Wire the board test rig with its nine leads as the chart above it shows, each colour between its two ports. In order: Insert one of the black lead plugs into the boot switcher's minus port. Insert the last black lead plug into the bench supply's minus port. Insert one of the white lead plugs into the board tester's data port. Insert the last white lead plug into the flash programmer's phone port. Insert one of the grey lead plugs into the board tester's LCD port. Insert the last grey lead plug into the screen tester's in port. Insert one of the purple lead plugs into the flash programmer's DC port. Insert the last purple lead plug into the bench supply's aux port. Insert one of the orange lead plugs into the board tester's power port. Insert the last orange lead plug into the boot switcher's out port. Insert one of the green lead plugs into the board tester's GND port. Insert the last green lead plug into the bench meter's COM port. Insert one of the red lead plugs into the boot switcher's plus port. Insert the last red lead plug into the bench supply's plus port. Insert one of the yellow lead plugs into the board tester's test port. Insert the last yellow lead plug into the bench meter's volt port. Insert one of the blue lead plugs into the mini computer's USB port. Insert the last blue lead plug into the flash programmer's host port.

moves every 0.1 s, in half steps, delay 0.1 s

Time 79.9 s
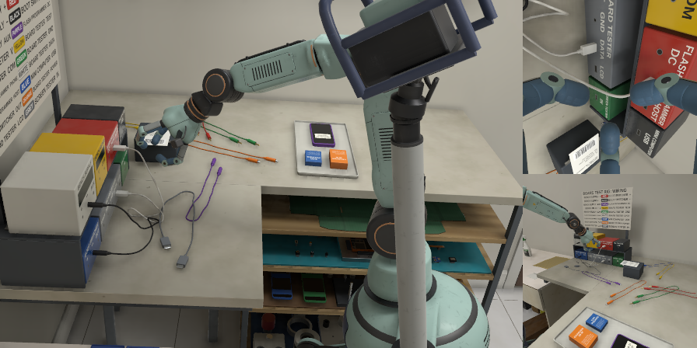C530 R446662549434574513433434534038t500473633i524513633m476514633e564585515

R513518464550456479500
R513516464549454478500
R513516467549454478500
R513516467547454477500
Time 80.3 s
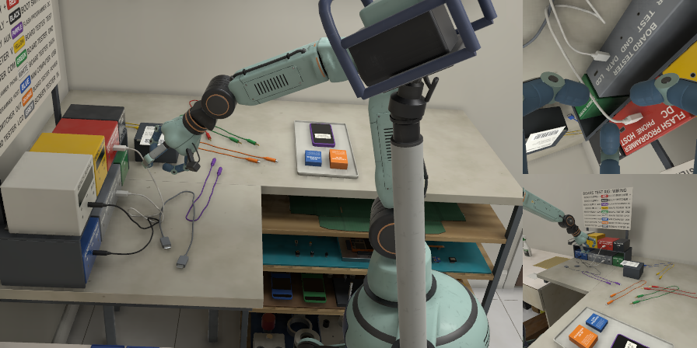C530 R449666542441578520420443482038t500473633i524513633m476514633e566585514

R513516467546452475500
R511516468546452475500
R511516468545452473500
R513516467542450472500
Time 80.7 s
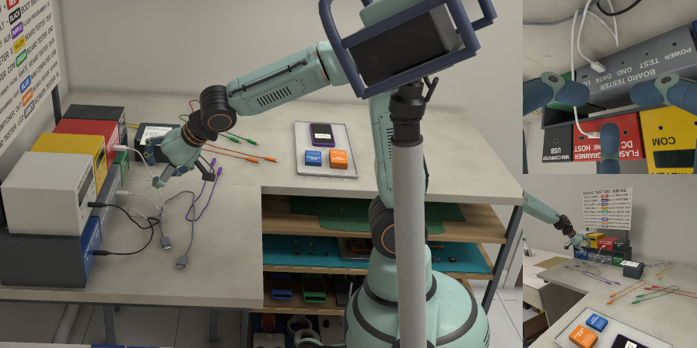C530 R452670535447580527427473438038t500473633i524513633m476514633e565585514

R513516467542450472500
R513518467540452473500
R512518465539452471500
R512516465538450470500
